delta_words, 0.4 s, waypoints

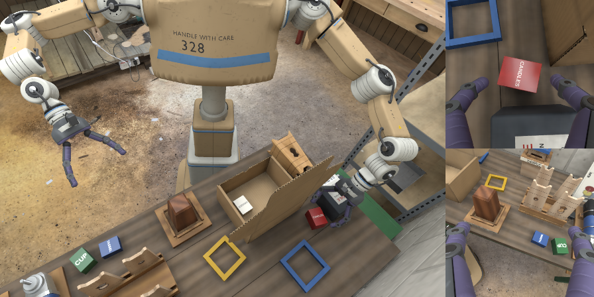R -319 615 371, 57 60 -56, -64 -11 -76, 126, tips 0 -74 146, 0 74 147. L 375 830 334, -50 82 -28, -49 -1 87, 82, tips 0 48 146, 0 -50 147. Base. Camera 896, 3 81 58, 100 -4 0

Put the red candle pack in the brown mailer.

R right 0t500500500i500500500 L left 11 down 28 near 7 tipright 1 close 9t500497500i500507500 B500500500
